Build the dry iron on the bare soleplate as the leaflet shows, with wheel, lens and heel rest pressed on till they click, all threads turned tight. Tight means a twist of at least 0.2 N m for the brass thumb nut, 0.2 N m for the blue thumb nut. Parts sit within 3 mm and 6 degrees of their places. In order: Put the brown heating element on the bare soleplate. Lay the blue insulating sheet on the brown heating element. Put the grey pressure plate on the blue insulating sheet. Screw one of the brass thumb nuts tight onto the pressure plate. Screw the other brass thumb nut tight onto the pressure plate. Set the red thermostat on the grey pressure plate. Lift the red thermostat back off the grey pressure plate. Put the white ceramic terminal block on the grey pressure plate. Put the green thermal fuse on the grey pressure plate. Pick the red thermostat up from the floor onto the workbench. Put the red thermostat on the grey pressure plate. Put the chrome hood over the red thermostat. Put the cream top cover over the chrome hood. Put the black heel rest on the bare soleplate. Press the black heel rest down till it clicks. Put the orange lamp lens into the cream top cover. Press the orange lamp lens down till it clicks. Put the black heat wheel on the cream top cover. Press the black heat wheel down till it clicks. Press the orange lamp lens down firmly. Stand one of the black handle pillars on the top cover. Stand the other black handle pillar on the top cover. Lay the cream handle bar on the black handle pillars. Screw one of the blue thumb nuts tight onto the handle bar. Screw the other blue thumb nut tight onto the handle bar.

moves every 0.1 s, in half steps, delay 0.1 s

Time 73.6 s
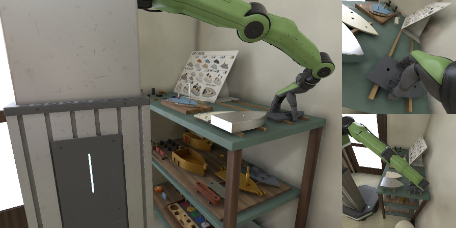C515 R612564462500600500462500593090t515495625i521601626m504598625r488596622e562483428

hold
Rr500495501
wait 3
R500496500i500487502r500497500
R500494500501500502500
hold
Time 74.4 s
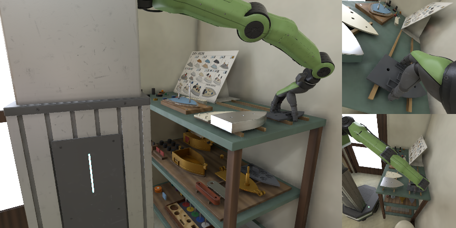C515 R612564462500600500462500592089t515494625i520599626m504597625r487596622e562483428

hold
R500494500t499524502r500496500
R500488500e501492502
R500474500e501480502
